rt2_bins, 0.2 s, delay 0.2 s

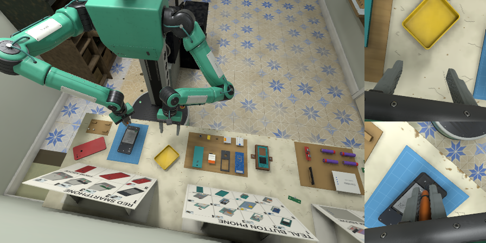R 453 -6 883, 0 -1 -100, -75 66 0, 15. L 491 237 919, 34 -1 -94, -2 -100 0, 71. Base. Camera 877 368 1751, -48 -8 -88, -14 99 -2

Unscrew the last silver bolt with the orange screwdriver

0 129 129 137 127 127 85 255 128 128 128 128 128 128 90 128 128 128
